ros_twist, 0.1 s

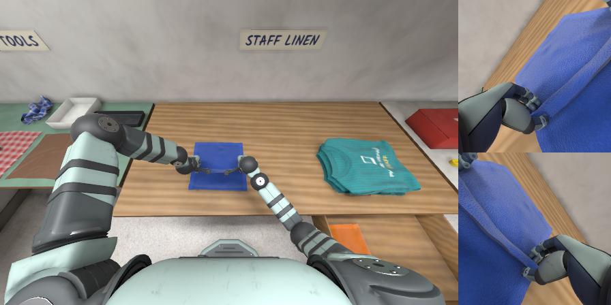R 511 -59 822, -6 -1 -100, 100 3 -6, 19, tips 12 24 105, 18 55 105, 3 55 105, -10 55 102. L 512 159 820, -6 0 -100, -100 -3 6, 22, tips 12 -22 104, 18 -56 105, 3 -56 105, -10 -57 102. Base. Head 0 55. Camera 126 1 1518, 57 0 -82, 0 -100 0

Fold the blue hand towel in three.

right_twist: {linear: {x: 0.054, y: 0.001, z: 0.002}, angular: {x: 0.03, y: -0.06, z: 0.00}}
right_gripper: {position: 0.025}
right_thumb: {thumb_x: 0.000, thumb_y: 0.000, thumb_z: 0.000}
right_index: {index_x: 0.000, index_y: 0.000, index_z: 0.000}
right_middle: {middle_x: 0.000, middle_y: 0.000, middle_z: 0.000}
right_ring: {ring_x: 0.000, ring_y: 0.000, ring_z: 0.000}
left_twist: {linear: {x: 0.056, y: 0.001, z: 0.001}, angular: {x: 0.00, y: -0.09, z: 0.00}}
left_gripper: {position: 0.026}
left_thumb: {thumb_x: 0.000, thumb_y: 0.012, thumb_z: 0.000}
left_index: {index_x: 0.000, index_y: 0.000, index_z: 0.000}
left_middle: {middle_x: 0.000, middle_y: 0.000, middle_z: 0.000}
left_ring: {ring_x: 0.000, ring_y: 0.000, ring_z: 0.000}
cmd_vel: {linear: {x: 0.000, y: 0.000}, angular: {z: 0.00}}
head: {pan: 0.00, tilt: 0.00}
